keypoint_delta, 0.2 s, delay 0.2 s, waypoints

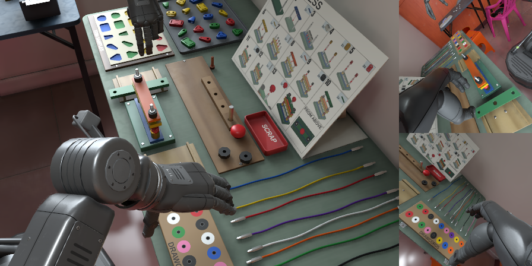R -29 538 323, 0 100 0, 86 0 51, 96, tips 15 -12 123, 21 106 124, 4 106 125, -13 107 122, -28 104 102. L -152 621 865, 0 100 -1, -31 1 95, 39, tips 15 -20 124, 24 -74 125, 7 -74 125, -10 -40 66, -22 -39 59. Camera 784, -1 74 67, 100 1 0

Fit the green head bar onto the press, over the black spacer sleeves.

R501500499499500502500500500 L501589503501499506499500496t500500500i500500500m500500499r500500500l500500500
